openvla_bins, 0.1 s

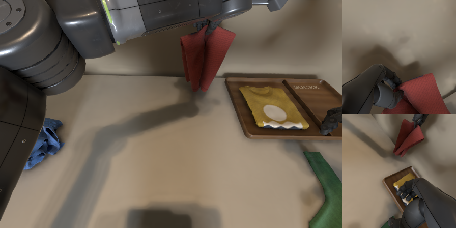R 375 59 315, -2 65 76, -43 -69 58, 55, tips 15 12 124, 21 82 125, 4 82 125, -12 82 122, -28 84 109. L 116 -262 457, 0 22 98, -4 98 -22, 0, tips 15 -44 122, 21 -59 125, 4 -58 126, -13 -52 122, -28 -54 110. Base. Head 0 36. Camera 1212, 2 -65 -76

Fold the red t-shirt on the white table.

128 128 128 128 128 128 146 128 128 128 128 128 128 128 128 128 128 128 128 128 128 128 128 132 130 129 128 128 0 128 128 128 128 128 128 128 128 128 128 128 128 128 128 128 128 128 128 128 128
